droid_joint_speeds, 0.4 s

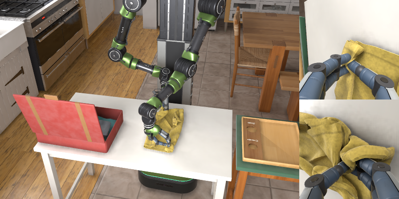R joints -89 -27 102 -72 -71 -82, 248 3 35, 46 11 -88, -85 -22 -47, 0, tips 0 -4 145, 12 3 146, -12 4 148. L joints -28 29 45 -5 -76 121, 557 74 32, 0 71 -70, 4 -70 -71, 0, tips 0 6 146, 12 -5 148, -12 -6 147. Torso joints 713. Base. Camera 1870 318 1232, -80 -21 -56, -24 97 -1

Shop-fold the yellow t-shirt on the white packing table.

[-0.01, -0.04, 0.01, -0.01, 0.00, 0.04, 1.00, 0.000, 0.000, 0.000, 0.000, 0.000, 0.000, 0.000, 0.000, 0.000, 0.00, 0.00, 0.00, 0.00, 0.00, 0.00, 1.00, 0.000, 0.000, 0.000, 0.000, 0.000, 0.000, 0.000, 0.000, 0.000, 0.000, 0.000, 0.000, 0.000]
